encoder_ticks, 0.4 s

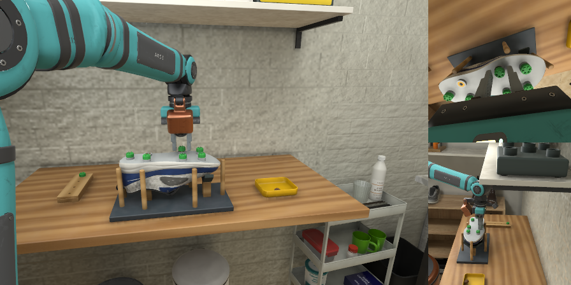R joints 9 3 95 0 81 160, 685 -104 167, 0 0 -100, 19 -98 0, 32. Camera -71 -269 398, 96 8 -27, 9 -100 1
2155,2088,3130,2046,2974,3863,32

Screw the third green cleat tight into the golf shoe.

2155,2088,3130,2046,2974,3219,32
